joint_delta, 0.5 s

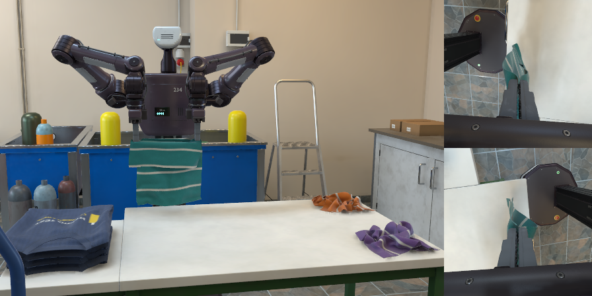R joints 140 40 -118 129 -71 39 86, 340 -143 1097, -12 0 -99, -99 1 12, 2. L joints 135 32 -112 126 -70 39 93, 340 96 1097, -12 0 -99, 99 0 -12, 2. Torso joints 757. Base. Camera 2176 -100 1349, -97 16 -16, 16 99 0

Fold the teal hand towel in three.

R543503508519500554517498 L530512519519493548509498 B500500500
